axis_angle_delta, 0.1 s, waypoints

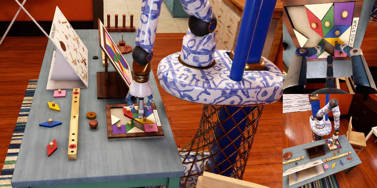R 307 177 68, 0 0 -100, -85 53 0, 33, tips 0 -25 147, 21 12 147, -21 12 147. Base. Camera 454 1241 834, -12 -84 -54, -99 11 4

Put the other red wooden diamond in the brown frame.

position: 7.7 2.8 0.8; rotation: -0.03 0.02 -1.00 13.3; gripper: 3.3; thumb: 0.0 0.0 -0.1; index: 0.0 0.0 0.0; middle: 0.0 0.0 0.0
base: 0.0 0.0 0.0
